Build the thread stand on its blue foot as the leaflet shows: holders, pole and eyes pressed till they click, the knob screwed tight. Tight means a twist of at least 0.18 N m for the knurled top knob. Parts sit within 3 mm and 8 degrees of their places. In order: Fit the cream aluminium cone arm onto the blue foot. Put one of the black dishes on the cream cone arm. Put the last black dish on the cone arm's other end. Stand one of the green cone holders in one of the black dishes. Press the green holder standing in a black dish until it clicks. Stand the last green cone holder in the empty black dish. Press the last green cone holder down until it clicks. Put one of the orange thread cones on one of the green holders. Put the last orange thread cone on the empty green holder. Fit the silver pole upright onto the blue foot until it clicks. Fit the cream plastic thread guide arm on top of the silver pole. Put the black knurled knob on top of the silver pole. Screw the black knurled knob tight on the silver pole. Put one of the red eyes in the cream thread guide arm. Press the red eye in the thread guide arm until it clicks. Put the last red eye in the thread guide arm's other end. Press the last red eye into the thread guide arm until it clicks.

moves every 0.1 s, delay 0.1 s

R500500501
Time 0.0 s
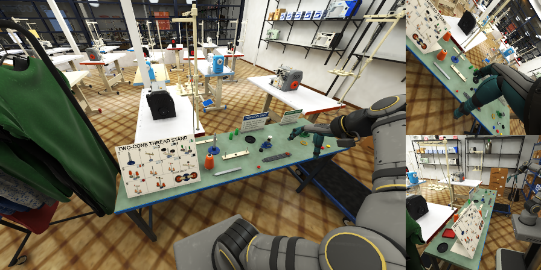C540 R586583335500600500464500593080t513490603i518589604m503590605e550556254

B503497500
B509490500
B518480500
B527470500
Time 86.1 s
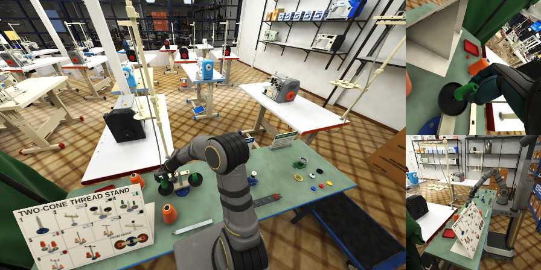C540 R447660348500600497401500514019t512523604i517554605m503554605e514560308

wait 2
R501500500
Rt501516495i500488496m500495498
Rt500505499i500496499m500498500
Rt500499500i500501500m500501500
Rt500499500i500501500
Rt500498500i500502500m500502500
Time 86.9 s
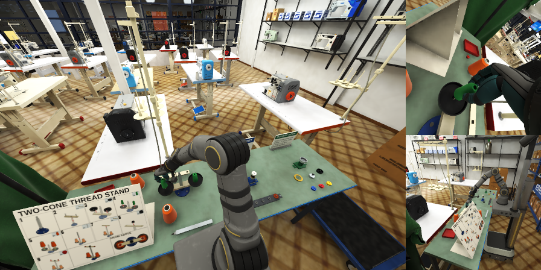C540 R447660348500600497401500514022t512520605i517556605m503555605e514560307

R501500501t500498500i500502500m500503500
Rt500495500i500505500m500506500
Ri500505500m500506500
Rt500498500
hold
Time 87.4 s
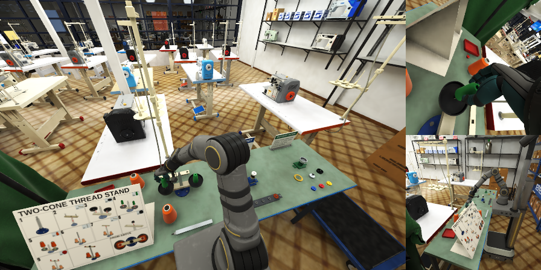C540 R447660348500600497401500514032t512516605i517561605m503561605e514560307

R500499500i501500500
R501495500
R501490500
R501481500
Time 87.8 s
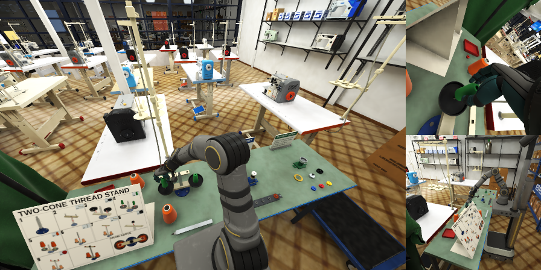C540 R447659348500600497401500514033t512516605i518562606m503562605e514560307

R500474500
R500474500
R501480501
R501488501
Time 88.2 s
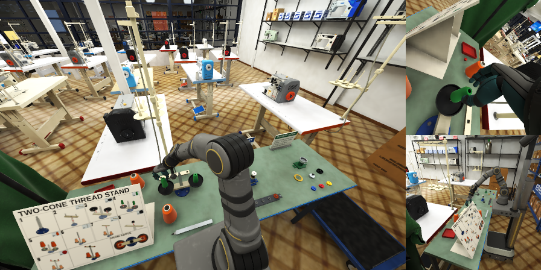C540 R447652348500600497401500514033t512516605i518562606m503562605e514557302

hold
R500497500
hold
hold
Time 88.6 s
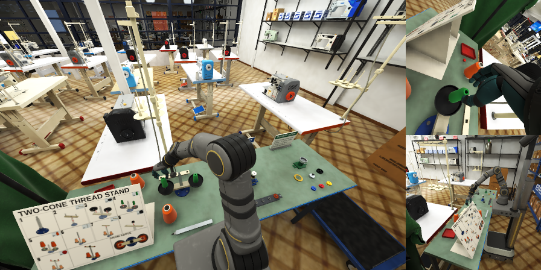C540 R447650348500600497401500514033t512516605i518562606m503562605e514556301

hold
R500500501500497500500t501504500i500497500m500497500
R500500501501494500500t501506500i500494500m500495500
R499500501501491500500
R499500501501489500500t500505500i500494500m500495500
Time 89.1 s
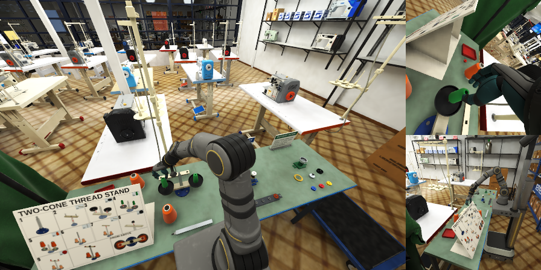C540 R447650348500600497400500509024t513521605i518557606m503558605e514557302

R499501500501489500500t500505500i500494500m500495500
R499501500501489500500i500494500m500495500
R499501500501489500500t500504500i500494500m500495500
R499501500502489500500t500505500i500495500m500495500
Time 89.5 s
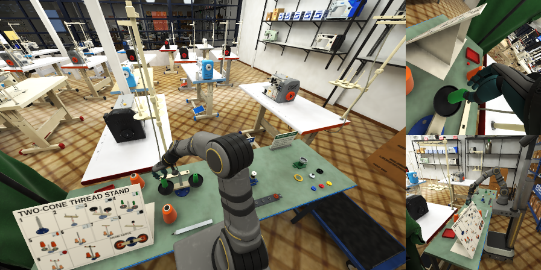C540 R447650348500600499400500497013t513526605i518550606m503552605e514558304

R499501500501489500500t500505500m500495500
R499501501501489501500m500498500
R499504500t500505498i500496498m501498499
R498507500t499502500i500500499m500499500
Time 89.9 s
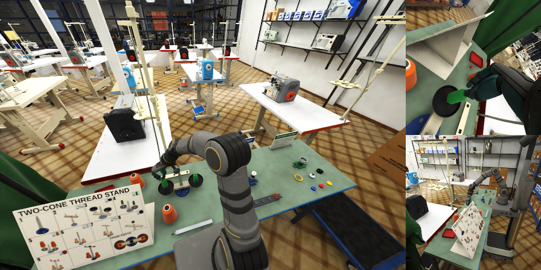C540 R446651348500600500401500485004t513531604i518546605m503548605e514560306

R498510499500498500500m500499500
R498512499i500502501
R498513499
R499514499t500499500
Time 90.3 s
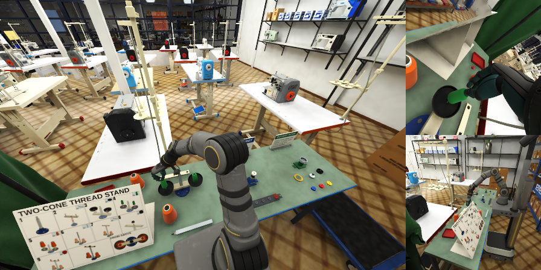C540 R445654348500600500401500484001t513533604i518547605m503547605e513561309

R499516500
R500516500t500497500
R500517500t499496501
R500520500t499494502
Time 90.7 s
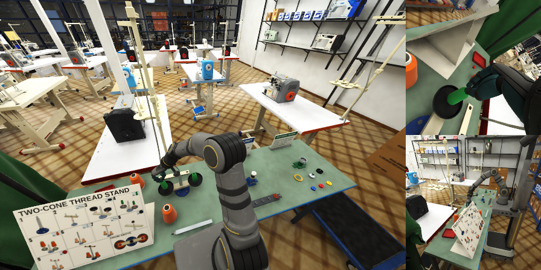C540 R445657348500600500401500484000t514536602i518547605m503547605e512562310

R500523501t498493503
R500520501t499492503
R502514501t499493502
Rt499492502
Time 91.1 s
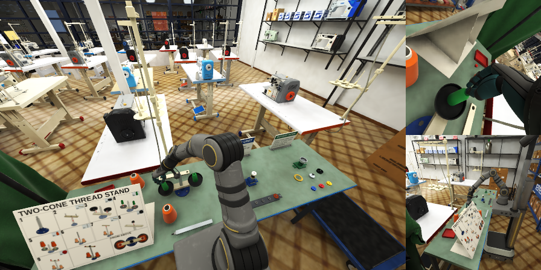C540 R445662348500600500401500484000t513534604i518547605m503547605e512564313

hold
Rt499492502
Rt499491502
hold
R501502501t499487502i500503500m500503500
R501494501t499480502i500509500m500508500
R500484502500501500500t499472501i500514500m500514500
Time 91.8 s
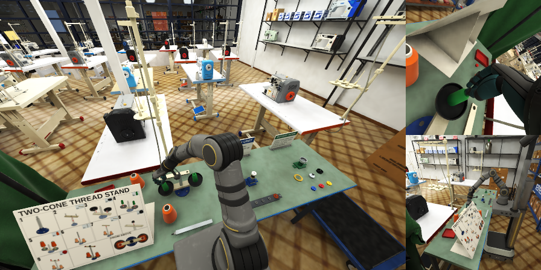C540 R445662348500600500401500484003t513533604i518548605m503549605e512564313

R491475505500505500500t499465499i500517500m500517500
R478470508500509500500t500461495i500518500m500518500
R460471513500515500500t500460492i500518500m500518500
R444474516500520500500t501480496i500518500m500518500
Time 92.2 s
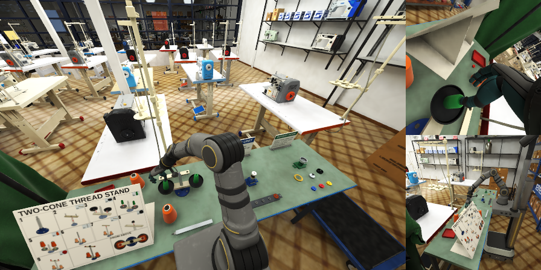C540 R441656349500600500401500489058t513497603i518568606m503568605e510562309

R434484518500524500500t502497501i500514500m500517500
R429494519500525500500t502506504i500510499
R430504519501525501500t501507503
R435511517501523501500t498505502
